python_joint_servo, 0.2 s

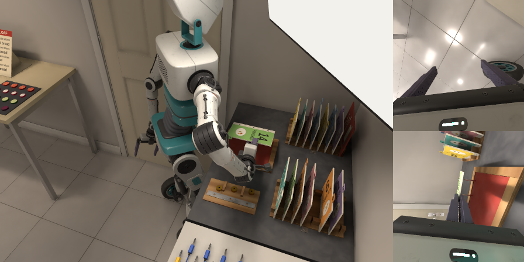R joints 62 115 -125 120 17 51 -67, 255 -310 937, 62 75 -23, -15 -17 -97, 4. L joints -24 20 -49 31 36 -16 -72, -181 328 393, -34 0 -94, 94 3 -34, 128. Torso joints 386. Base. Camera -300 -1128 1860, 24 71 -67, 94 -34 -2
right.servo_j([1.081, 2.008, -2.183, 2.093, 0.304, 0.886, -1.164])
right.gripper.move(0.004)
left.servo_j([-0.420, 0.352, -0.860, 0.548, 0.636, -0.286, -1.261])
left.gripper.move(0.128)
torso.move(0.386)
base.move(0.000, 0.000, 0.000)

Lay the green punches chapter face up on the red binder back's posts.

right.servo_j([1.087, 1.908, -2.263, 2.024, 0.392, 0.905, -1.281])
right.gripper.move(0.000)
left.servo_j([-0.427, 0.358, -0.855, 0.563, 0.622, -0.292, -1.250])
torso.move(0.385)
